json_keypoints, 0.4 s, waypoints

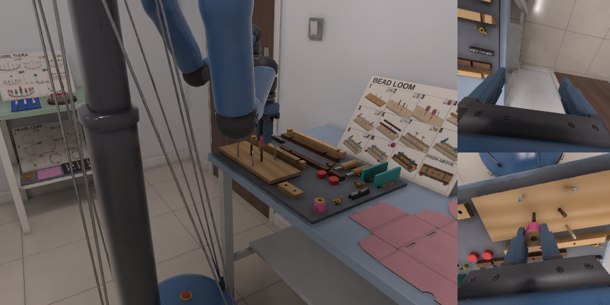R 364 39 112, 0 -1 -100, 0 100 -1, 26. L 528 359 186, 0 0 -100, 0 100 0, 94. Base. Camera -270 -829 515, 46 80 -39, 86 -51 -2
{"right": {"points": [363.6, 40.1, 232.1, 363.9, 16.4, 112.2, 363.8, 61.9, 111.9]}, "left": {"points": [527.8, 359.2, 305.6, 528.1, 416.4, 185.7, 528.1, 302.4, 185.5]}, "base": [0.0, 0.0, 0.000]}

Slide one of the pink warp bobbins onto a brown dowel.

{"right": {"points": [354.5, 100.1, 226.3, 354.9, 89.7, 106.3, 354.8, 109.7, 106.3]}, "left": {"points": [528.3, 359.0, 305.1, 528.6, 416.2, 185.2, 528.6, 302.2, 185.1]}, "base": [-0.3, -0.6, 0.000]}
